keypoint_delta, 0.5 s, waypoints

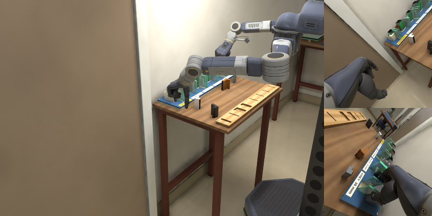R 346 788 2051, -12 99 11, -66 0 -75, 18, tips 16 24 124, 16 69 125, 6 45 63, -11 43 56, -22 42 50. L 59 700 1382, 0 100 0, 56 0 -83, 43, tips 15 -7 125, 15 -86 125, 6 -43 74, -10 -40 66, -21 -39 59. Base. Camera 880, -2 46 89, 100 3 0

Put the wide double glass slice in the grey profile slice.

R499502502505500501500500494t500496500i500504500m500499500r500500500l501500500 L500500499502500497497500505t500500500i499499501m500500500r500500500l500500499 B500500500
